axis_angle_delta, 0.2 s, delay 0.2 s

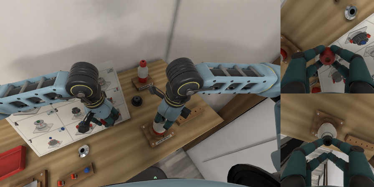R 301 -125 915, -1 -2 -100, 67 -74 1, 14, tips 18 -14 130, 19 16 131, -19 6 127, -19 -6 127. L 332 108 899, 0 0 -100, 33 94 0, 10, tips 19 14 129, 19 -12 129, -19 -13 129, -19 14 129. Base. Head -6 53. Camera 127 -8 1323, 60 -6 -80, -10 -99 0

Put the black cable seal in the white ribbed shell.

right position: 0.0 0.0 0.0; gripper: 2.2; thumb: 0.0 -0.6 0.0; index: 0.0 0.6 0.0; middle: 0.0 0.7 0.1; ring: 0.0 -0.7 0.1
left position: 0.0 0.0 0.0; gripper: 0.0; thumb: -0.2 -0.8 -0.3; index: 0.5 1.6 -0.8; middle: 0.5 1.6 -0.7; ring: 0.5 -1.9 -0.9
base: 0.0 0.0 0.0
